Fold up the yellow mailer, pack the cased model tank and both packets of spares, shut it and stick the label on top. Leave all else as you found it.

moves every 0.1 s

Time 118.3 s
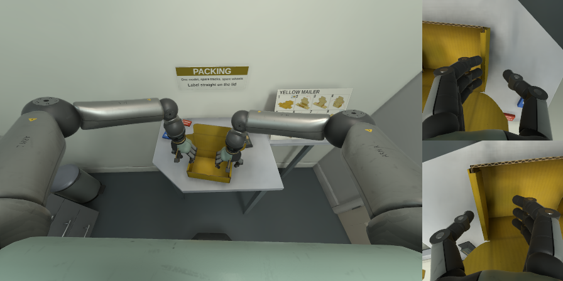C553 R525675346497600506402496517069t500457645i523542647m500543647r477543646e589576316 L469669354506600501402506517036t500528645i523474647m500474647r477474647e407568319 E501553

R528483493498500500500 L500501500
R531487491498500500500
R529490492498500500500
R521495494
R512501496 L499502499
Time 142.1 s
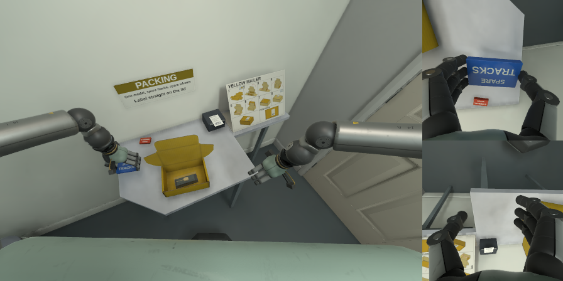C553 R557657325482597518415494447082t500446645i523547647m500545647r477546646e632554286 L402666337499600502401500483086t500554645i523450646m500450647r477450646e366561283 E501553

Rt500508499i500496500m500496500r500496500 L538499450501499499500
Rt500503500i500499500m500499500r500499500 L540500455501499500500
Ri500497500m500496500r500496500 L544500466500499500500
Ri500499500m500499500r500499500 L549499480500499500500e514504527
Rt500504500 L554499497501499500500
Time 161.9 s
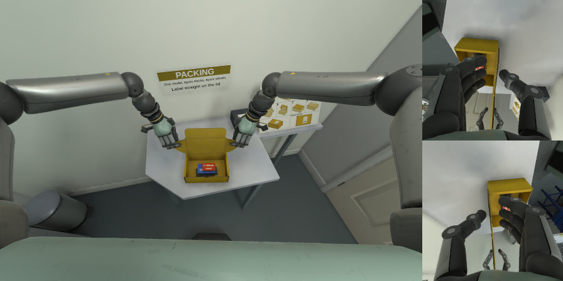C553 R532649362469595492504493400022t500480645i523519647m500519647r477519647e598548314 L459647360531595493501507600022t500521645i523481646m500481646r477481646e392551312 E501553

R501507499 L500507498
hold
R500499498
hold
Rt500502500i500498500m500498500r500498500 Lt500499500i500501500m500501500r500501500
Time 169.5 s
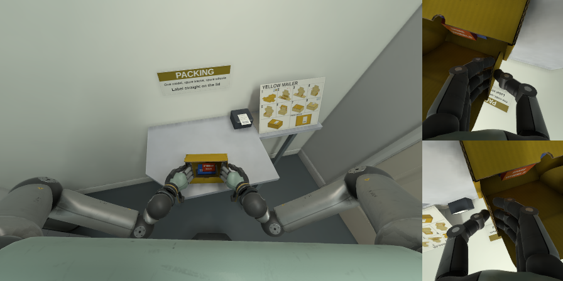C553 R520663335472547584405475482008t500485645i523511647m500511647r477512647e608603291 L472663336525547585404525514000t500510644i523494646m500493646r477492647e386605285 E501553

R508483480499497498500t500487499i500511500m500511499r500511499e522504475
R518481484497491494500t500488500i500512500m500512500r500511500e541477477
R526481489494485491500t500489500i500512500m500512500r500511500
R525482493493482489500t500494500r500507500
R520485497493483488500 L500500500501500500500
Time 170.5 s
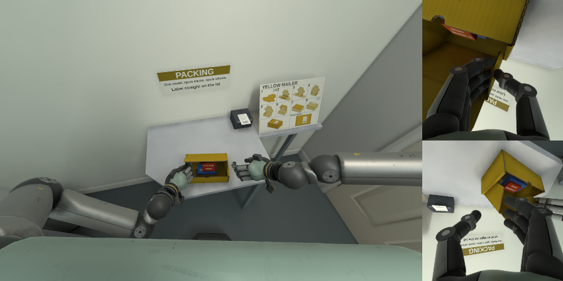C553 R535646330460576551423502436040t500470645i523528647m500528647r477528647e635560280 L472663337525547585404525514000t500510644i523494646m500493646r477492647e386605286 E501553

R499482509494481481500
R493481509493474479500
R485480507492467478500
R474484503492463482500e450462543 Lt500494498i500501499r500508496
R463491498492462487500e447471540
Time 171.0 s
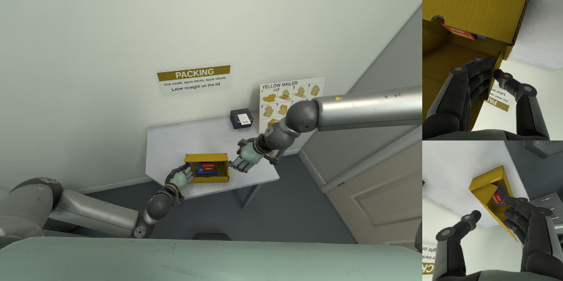C553 R527638332468593520472511405040t500470645i523528647m500528647r477528647e618539300 L472663337525546585404525514000t500510644i523494646m500493646r477492647e387605285 E501553

R454496496492469491500
R450499495493478493500
R450502495494486495500
R455503495495492497500
R467503495497496499500e465501513
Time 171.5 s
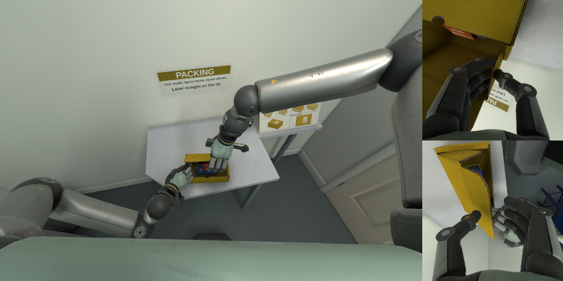C553 R503639330475597499504500400040t500470645i523528647m500528647r477528647e589534317 L473663336525547585404525514000t500510644i523494646m500493646r477492646e387605285 E501553

R480503495
R492501497
R498500499
hold
hold
hold
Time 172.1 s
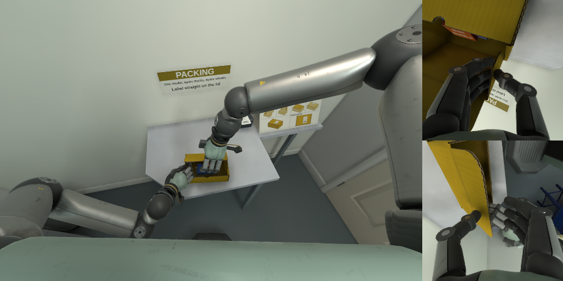C553 R499639329474597499505500400040t500470645i523528647m500528647r477528647e583534319 L472663336525547585404525514000t500510644i523493646m500493646r477492646e387605285 E501553

hold
R502500499
hold
hold
hold
R502500500 L501499498t500497499i500501500m500503499r500504498
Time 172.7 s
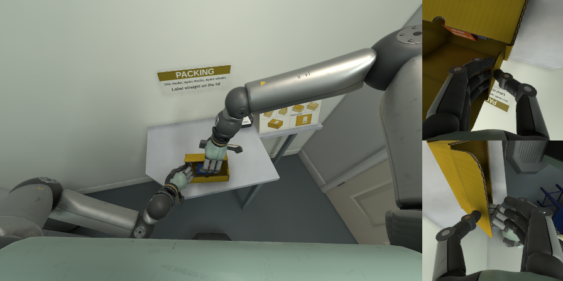C553 R499639329474597499505500400040t500470645i523528647m500528647r477528647e583535319 L472663336525547585404525514000t500510644i523493646m500493646r477492646e387605285 E501553

R502500502 L501498498t500501500i500501500m500501500r500501500e498501495
R502500502 L501498498i500499500m500499500r500499500e496502493
R501500500 L500498498t500501500e497502493
L501499498t500501500i500498500m500499500r500499500e497502494
L501499497t500501500i500498500m500498500r500500499e498502493
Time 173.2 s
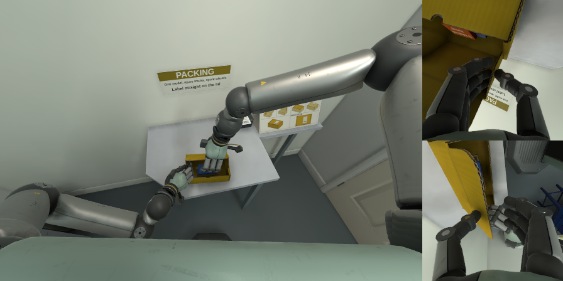C553 R499640330474597499505500400040t500470645i523528647m500528647r477528647e583535319 L473663336525547585404525514002t500512645i523492646m500492647r477489647e386607282 E501553

L500497493t500505500i500494500m500495500r500496499e497504491
L500493489t500508500i500492501m500492500r500493499e496505488
L498487482500501501500m500493500e493505481
L495482479498502502500t500503500r500496500e486499475
L484479480493508507500i500498500r500499500e466472478
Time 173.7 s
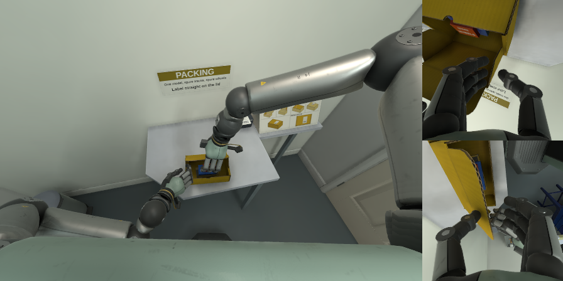C553 R499640330474597499505500400040t500470645i523528647m500528647r477528647e583535319 L471657328526550583404523517017t500519645i523484647m500484647r477483646e382609273 E501553

L475478485489514512500
R500500499t500501500 L478484495490514512500i500499500
R501501499 L487492504492512510500
R502501498 L493497508493511509500
R502501497 L494497509493510509500
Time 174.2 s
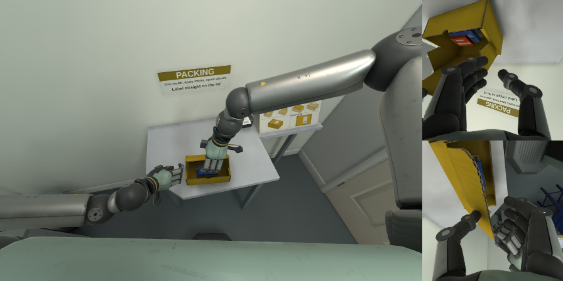C553 R500640330474597499505500400040t500470645i523528647m500528647r477528647e584535319 L462652328532567567407508536018t500519645i523484647m500483647r477483646e364581269 E501553

R501501497 L493497509493510509500e496467513
R501503495t500501501 L493497511493510510500e500471521
R501508491 L495499517492512511500
R502512487 L499501522491514513500
R502514486 L500501525491514514500
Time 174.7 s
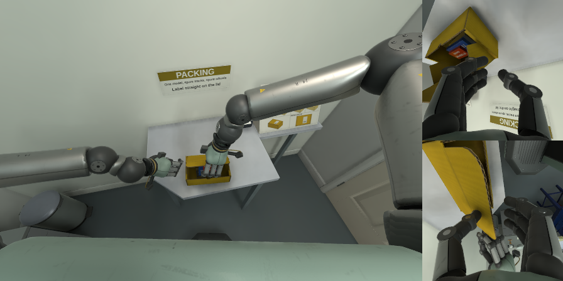C553 R500644326474597499505500400039t500471645i523528647m500528647r477528647e584537320 L460652336529581550417496556018t500519645i523483647m500483647r477483646e366569281 E501553

R502515485 L503501526491515514500
R502525479501500500500 L514505530489521517500
R502537474503500500500t500499500 L527510533488529519500
R502543475505500500500e491531505 L541514532488533519500e573491568
R503543480505500501500t500499499e491531505 L549517528489534518500
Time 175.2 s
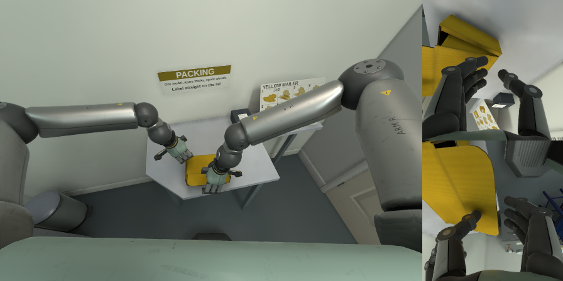C553 R500662315474597504505505400040t500470646i523528647m500528647r477528647e581548321 L472657352518596521456489589018t500519645i523483647m500483647r477483646e390564310 E501553

R502536485505500501500 L552518520494530517500
R502528489505500500500 L553517511500525515500
R501515493 L546514504505518511500
L537511500508513508500
R499500499 L521506499506507504500
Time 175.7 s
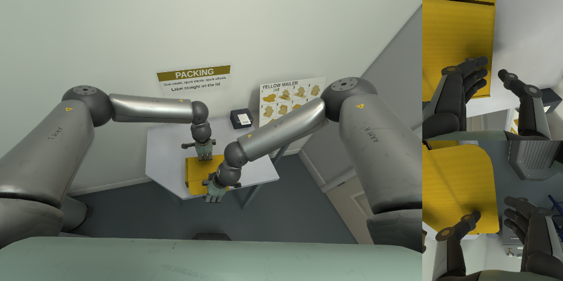C553 R500672311474596509505511401041t500470645i523528647m500528647r477528647e577558322 L495666357502598520495480598018t500519645i523483647m500483647r477483646e427565326 E501553

Rt500501500 L508502499
L500500500501500500500
hold
hold
L500501494500498500500
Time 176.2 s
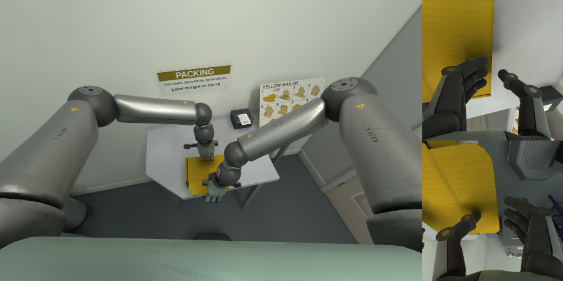C553 R500672311474596509505510401040t500470645i523528647m500528647r477528647e578558322 L495666357502598521495479598018t500519645i523483647m500483647r477483646e430565326 E501553

L499505489500497500500
R501500497 L499508488500497500500
R502500495500499500500 L499510490500497500500
R503503492502497501500 L500508493
R504507490504496501500 L500504497
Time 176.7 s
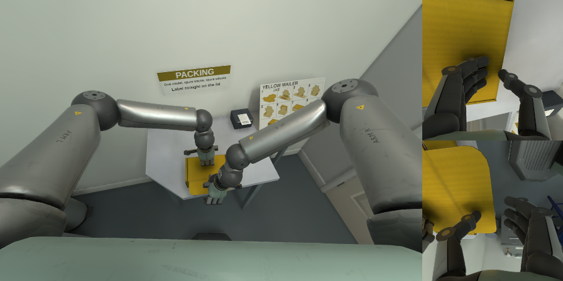C553 R501673309473596510508513401040t500470645i523528647m500528647r477528647e579559322 L495670353501598521490479597017t500519645i523485646m500484646r477483646e430568326 E501553

R504516493508498501500e504521497
R502524499513499502500e508536493 Li500497501
R501528503515500501500e512544491 Li500496502m500498501
R501525507513500501500t500502501e512540488 Li500495502m500497501
R501515507508501501500e512526490 Li500494502
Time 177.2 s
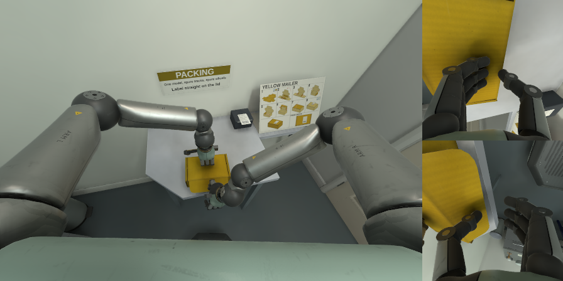C553 R502683311470591530510534407038t500473644i523528647m500528647r477528647e583575319 L495670354501598521490479597016t500519645i523487645m500485646r477483646e430568326 E501553

R501504504e509513493 Lm500496501r500500501
R500492498495500499500t500497501e510504496 L500499499i500492503
R501482493489500498500t500496501e509495499 L500496499m500495502
R501480492489500499500t500495501e505487502 L500486500500500499500i500492502
R500484494492500499500e502488503 L499477503499500498500m500500501
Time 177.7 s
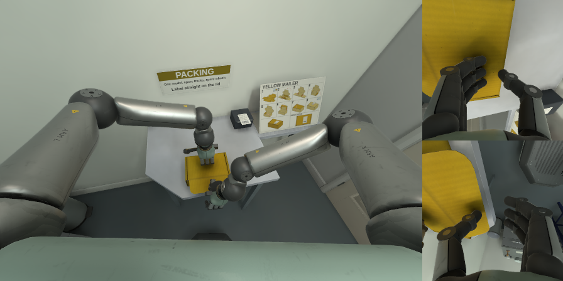C553 R502677308471594520510523403040t500471645i523528647m500528647r477528647e587576316 L495666353502598521490479597020t500519645i523479648m500481648r477483647e429567326 E501553

R500488496495500499500t500497501e500491502 L497481515494500496500i500501499m500502499
R500489497e500492502 L494492527490500493500i500504499
R500485499498500500500e499488502 L493505536487501491500
R499481499497500500500 L493514538486501490500
R500486499 L495518529491501492500
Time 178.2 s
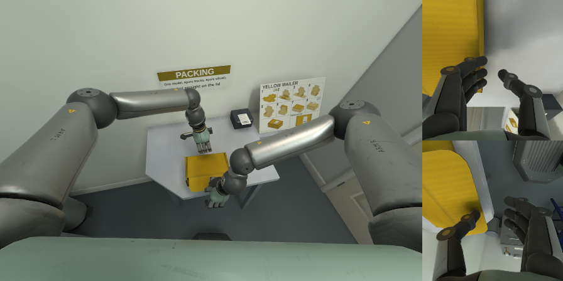C553 R502670307472595515509518402042t500469646i523528647m500528647r477528647e587570318 L493667369516599500490502599018t500519645i523482647m500483646r477483647e428567326 E501553

R500494499499500499500t500501499 L498518515497500496500
L499511505
R500499498500500500500 L499503500500500500500
Rt500501500 L499499499
Rt500501500
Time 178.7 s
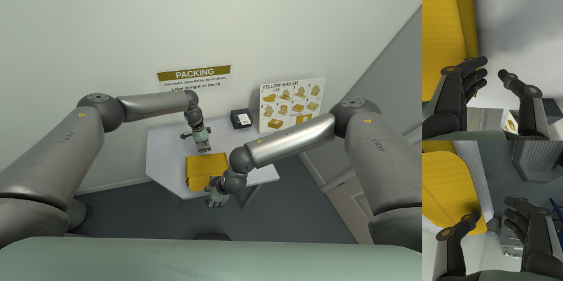C553 R502669307472595514510517402041t500470645i523528647m500528647r477528647e587569318 L492671372517598498490503599018t500519645i523482647m500483646r477483647e431570326 E501553

hold
hold
R499500499
R498500499
hold
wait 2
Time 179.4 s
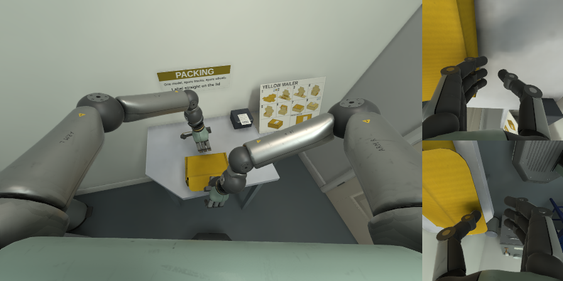C553 R502669307472595514510517402040t500470645i523528647m500528647r477528647e586569318 L492671372517598498490503599018t500519645i523482647m500483646r477483647e431570326 E501553

R501487502494499499500
R502474505488498499500
R502466506484498498500
R503467501483498498500
R503480492486499498500
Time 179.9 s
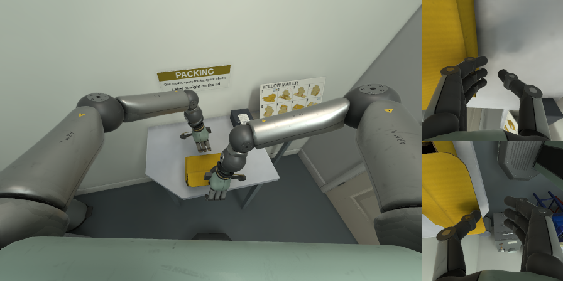C553 R503657308474596493512496401040t500470645i523528647m500528647r477528647e589559318 L492671372517598498490503599018t500519645i523482647m500483646r477483647e431570326 E501553

R503494485491500499500
R501500487
hold
hold
hold
